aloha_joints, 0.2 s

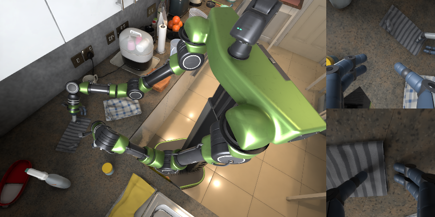R joints 9 39 59 41 -87 105, 715 -249 929, 2 3 -100, -38 -93 -3, 47, tips 0 -33 145, 12 32 147, -12 32 147. L joints -19 19 114 34 -86 124, 593 -21 1082, 40 -14 -91, 13 -97 21, 50, tips 0 34 145, 12 -33 146, -12 -33 147. Torso joints 666. Base. Camera 381 358 1903, -18 -51 -84, -97 21 9
[-0.332, 0.330, 1.990, 0.596, -1.506, 2.157, 0.39, 0.000, 0.034, 0.145, 0.012, -0.033, 0.146, -0.012, -0.033, 0.147, 0.164, 0.680, 1.037, 0.708, -1.526, 1.829, 0.37, 0.000, -0.033, 0.145, 0.012, 0.032, 0.147, -0.012, 0.032, 0.147, 0.666, 0.000, 0.000, 0.000]

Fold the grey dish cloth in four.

[-0.332, 0.331, 1.990, 0.596, -1.505, 2.158, 0.39, 0.000, 0.034, 0.145, 0.012, -0.033, 0.146, -0.012, -0.033, 0.146, 0.164, 0.679, 1.034, 0.708, -1.525, 1.827, 0.37, 0.000, -0.033, 0.145, 0.012, 0.032, 0.147, -0.012, 0.032, 0.146, 0.666, 0.000, 0.000, 0.000]
